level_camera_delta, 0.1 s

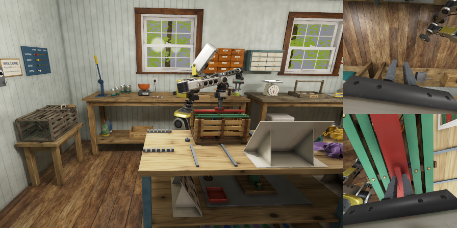R 363 340 1340, 0 100 0, 5 0 -100, 15. L 715 311 2000, 0 100 0, -99 0 15, 19. Base. Camera 1403, 0 28 96, 100 -1 0

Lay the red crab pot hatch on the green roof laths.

R500505500500500500485 B500500500
